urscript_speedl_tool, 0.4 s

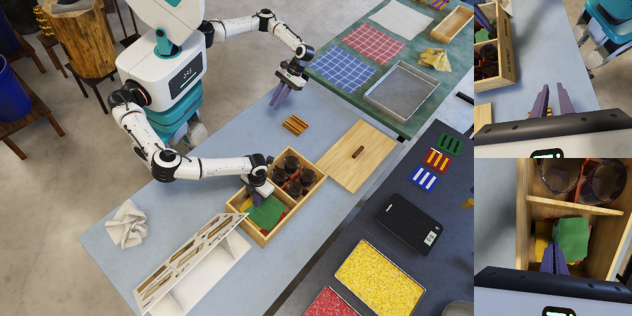R 120 1152 530, 8 99 -8, 70 -11 -70, 3. L 207 1051 963, -38 87 -32, -65 0 76, 22. Base. Camera 1211, 3 84 54, 100 -4 0

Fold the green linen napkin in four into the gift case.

speedl(in_tool([-0.002, -0.035, 0.017, 0.08, 0.00, 0.00]), a=5) # right
rq_move(255) # right
speedl(in_tool([0.000, 0.000, 0.000, 0.00, 0.00, 0.00]), a=5) # left
rq_move(211) # left
set_base([0.000, 0.000, 0.000])
